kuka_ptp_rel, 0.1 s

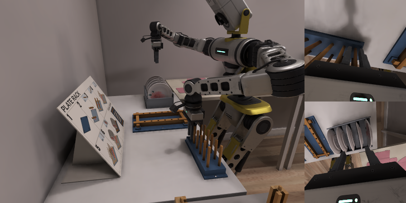R joints 109 70 -86 109 -76 108 46, 381 -330 282, 0 0 -100, -9 -100 0, 58. L joints 82 62 -102 121 -103 76 57, 354 240 47, 0 0 -100, -8 -100 0, 23. Torso joints 402. Base. Camera 627 855 447, -16 -92 -35, -98 19 -3

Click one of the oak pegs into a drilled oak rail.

; hold
